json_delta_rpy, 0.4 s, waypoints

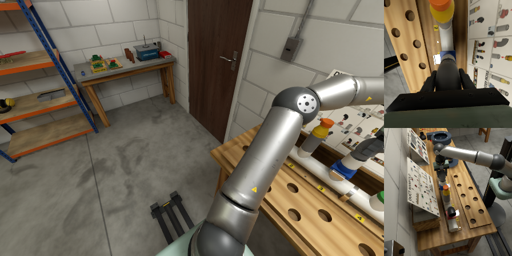R -38 -595 234, 0 0 -100, 1 -100 0, 53. Base. Camera 2 106 646, 62 -39 -68, -54 -84 0

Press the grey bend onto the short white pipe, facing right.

{"arm": {"position": {"x": 0.6, "y": -0.6, "z": -10.7}, "grip": 0.39}, "base": {"forward": 0.1, "left": 0.0, "turn_left": 0.0}}
